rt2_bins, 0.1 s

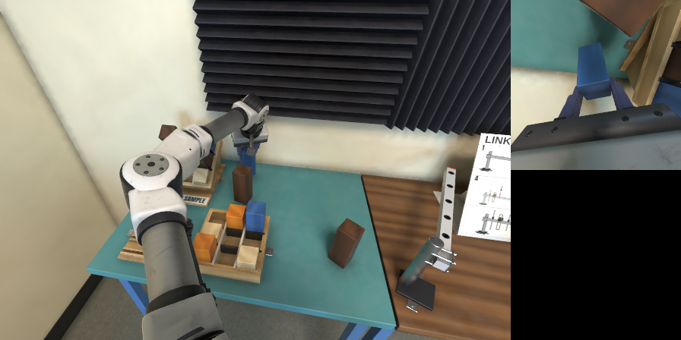R 969 -116 123, 44 4 -90, -10 100 -1, 48. Base. Camera 255 -15 613, 77 -14 -63, -18 -98 0

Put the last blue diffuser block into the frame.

0 126 129 146 128 128 137 166 128 128 128
